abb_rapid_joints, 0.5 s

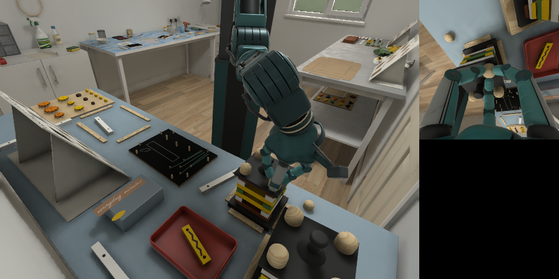R joints -11 40 61 41 -106 98, 538 154 159, -11 -4 -99, 25 -97 1, 18, tips 0 -17 152, 15 9 152, -15 9 152. Torso joints 798. Base. Camera 900 75 501, -80 -16 -58, -23 97 3
MoveAbsJ [-10.7,40.2,60.5,40.6,-105.9,98.3], vmax, fine, tool0;
g_MoveTo 17.7;
Set_thumb [0.0,-16.9,152.4];
Set_index [14.7,8.5,152.2];
Set_middle [-15.2,8.8,152.3];
Set_torso [797.8];
Set_base [0.0,0.0,0.0];

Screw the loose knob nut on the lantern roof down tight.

MoveAbsJ [-14.3,28.7,83.1,19.9,-84.0,151.3], vmax, fine, tool0;
g_MoveTo 2.0;
Set_thumb [0.0,-12.7,153.1];
Set_index [9.5,5.7,151.9];
Set_middle [-8.4,4.6,151.2];
Set_base [0.2,0.0,0.0];
